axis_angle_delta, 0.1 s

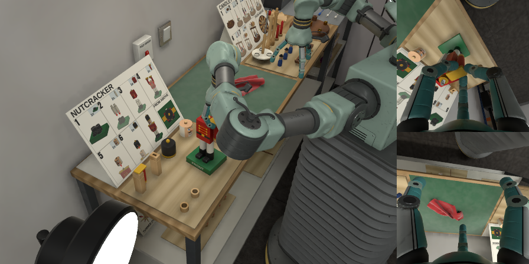R 383 9 242, 0 0 -100, 0 100 0, 142, tips 0 -82 147, 71 41 147, -71 41 147. L 314 431 209, 2 1 -100, -97 -26 -3, 17, tips 0 12 145, 17 -8 146, -17 -9 147. Base. Camera -334 996 931, 60 -45 -66, -60 -80 -1

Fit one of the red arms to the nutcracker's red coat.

left position: 0.0 0.0 0.0; rotation: -0.38 0.77 -0.51 0.1; gripper: 0.2; thumb: 0.0 -0.1 -0.1; index: -1.1 0.3 -0.5; middle: 1.1 0.3 -0.5
base: 0.0 0.0 0.0
